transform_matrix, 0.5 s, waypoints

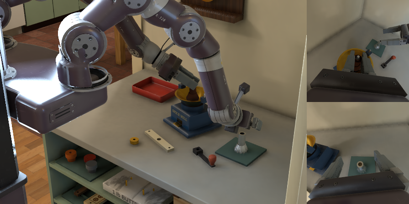R 535 -373 112, 81 15 -57, 18 -98 -1, 94. L 585 -148 162, 37 -75 -54, -90 -44 -1, 22. Base. Camera -704 -1054 896, 68 57 -46, 64 -77 -2
right matrix: 0.563 0.176 0.807 0.535 0.095 -0.984 0.148 -0.373 0.821 -0.007 -0.571 0.112; gripper: 0.094
left matrix: 0.229 -0.900 0.371 0.585 -0.491 -0.436 -0.754 -0.148 0.840 -0.009 -0.542 0.162; gripper: 0.022
base: 0.000 0.000 0.000

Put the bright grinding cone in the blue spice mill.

right matrix: 0.563 0.175 0.807 0.534 0.095 -0.984 0.148 -0.372 0.821 -0.006 -0.571 0.112
left matrix: 0.228 -0.901 0.369 0.583 -0.490 -0.434 -0.756 -0.148 0.841 -0.008 -0.541 0.244; gripper: 0.001
